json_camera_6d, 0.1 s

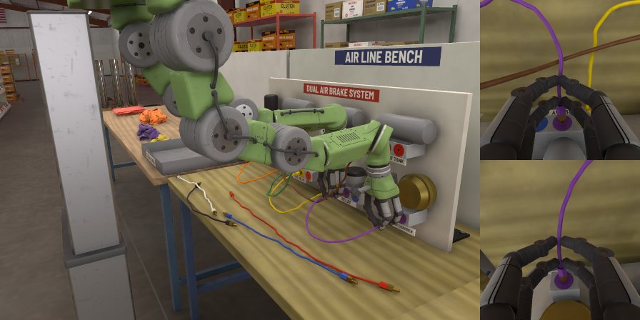R 402 174 1022, 21 92 33, -33 -25 91, 3, tips 19 -11 145, 18 8 145, -18 9 145, -18 -8 145. L 301 111 1216, 3 96 28, -36 -25 90, 0, tips 19 4 147, 18 -8 149, -18 -8 149, -18 9 149. Base. Camera 1360, -4 -96 -28
{"right": {"position": [0.402, 0.174, 1.022], "rotation": [-0.918, 0.305, -0.255, -0.335, -0.247, 0.909], "gripper": 0.003, "thumb": [0.019, -0.011, 0.145], "index": [0.018, 0.008, 0.145], "middle": [-0.018, 0.009, 0.145], "ring": [-0.018, -0.008, 0.145]}, "left": {"position": [0.301, 0.111, 1.216], "rotation": [-0.932, 0.123, -0.341, -0.362, -0.249, 0.898], "gripper": 0.000, "thumb": [0.019, 0.004, 0.147], "index": [0.018, -0.008, 0.149], "middle": [-0.018, -0.008, 0.149], "ring": [-0.018, 0.009, 0.149]}, "base": [0.000, 0.000, 0.000]}

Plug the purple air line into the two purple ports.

{"right": {"position": [0.404, 0.174, 1.023], "rotation": [-0.918, 0.305, -0.255, -0.335, -0.247, 0.909], "gripper": 0.000, "thumb": [0.019, 0.003, 0.139], "index": [0.018, -0.012, 0.135], "middle": [-0.018, -0.011, 0.134], "ring": [-0.018, 0.011, 0.135]}, "left": {"position": [0.304, 0.110, 1.217], "rotation": [-0.932, 0.126, -0.340, -0.362, -0.249, 0.898], "gripper": 0.000, "thumb": [0.018, -0.015, 0.136], "index": [0.018, 0.022, 0.131], "middle": [-0.018, 0.024, 0.131], "ring": [-0.018, -0.023, 0.131]}, "base": [0.000, 0.000, 0.000]}
